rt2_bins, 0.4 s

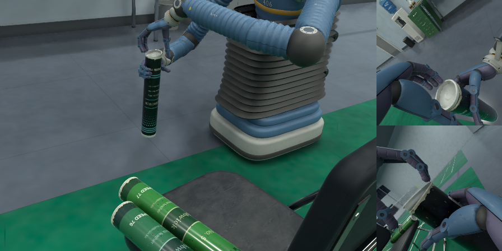R 687 -7 501, 17 98 7, 98 -17 -4, 62, tips 10 5 145, 23 84 141, 7 81 142, -9 85 137. L 691 -17 577, 1 -9 -100, -59 80 -8, 90, tips 15 11 144, 22 -93 142, 6 -94 142, -10 -95 137. Camera 1385 1251 1080, -49 -71 -50, -84 53 7

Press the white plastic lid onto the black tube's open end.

0 128 128 128 128 128 128 151 128 128 128 128 128 128 128 128 128 128 128 128 130 125 131 129 130 159 57 128 128 128 128 128 128 128 128 128 128 128 128
